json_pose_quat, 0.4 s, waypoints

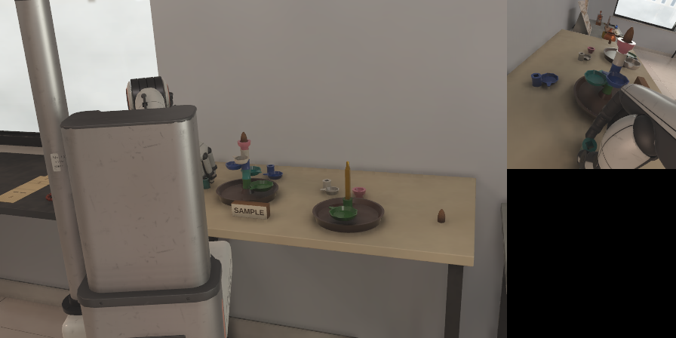R 785 1 37, 29 -20 -93, -57 -82 0, 8, tips 22 44 176, 22 86 178, 9 62 101, -14 57 90, -30 56 81. Camera -998 -198 668, 95 2 -32, 0 -100 -6
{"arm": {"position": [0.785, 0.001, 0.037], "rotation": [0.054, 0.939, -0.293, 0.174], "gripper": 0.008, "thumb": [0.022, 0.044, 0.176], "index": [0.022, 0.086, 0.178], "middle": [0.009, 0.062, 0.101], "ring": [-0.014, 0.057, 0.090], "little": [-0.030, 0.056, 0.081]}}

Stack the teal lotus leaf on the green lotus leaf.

{"arm": {"position": [0.781, -0.005, 0.094], "rotation": [0.041, 0.956, -0.231, 0.177], "gripper": 0.000, "thumb": [0.023, 0.064, 0.171], "index": [0.025, 0.066, 0.172], "middle": [0.009, 0.062, 0.095], "ring": [-0.014, 0.058, 0.084], "little": [-0.029, 0.057, 0.076]}}
